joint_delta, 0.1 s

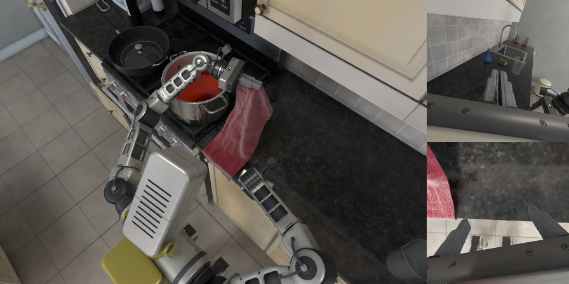R joints 133 28 -118 116 -78 64 67, 425 -78 1018, 36 5 -93, 23 -97 3, 99. L joints 97 35 -61 61 -42 59 133, 598 104 1283, 31 -95 -10, -95 -31 0, 2. Torso joints 358. Camera 68 -254 1996, 33 38 -86, 70 -71 -5

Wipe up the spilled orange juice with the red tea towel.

R495489502494504502508500 L493496494491488480496498
